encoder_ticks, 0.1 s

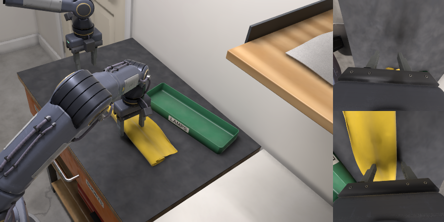R joints -8 47 11 78 -30 65 -55, 549 -100 28, 0 0 -100, -100 6 0, 69. L joints -5 37 11 73 -27 77 -71, 546 167 122, 0 0 -100, 100 -5 0, 50. Torso joints 404. Camera 76 -701 832, 53 50 -68, 75 -65 10
1957,2584,2175,2931,1702,2790,1421,69,1994,2464,2176,2883,1742,2928,1235,50,404

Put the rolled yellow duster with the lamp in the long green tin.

1958,2591,2171,2938,1699,2775,1431,69,1994,2464,2176,2883,1742,2928,1235,50,404
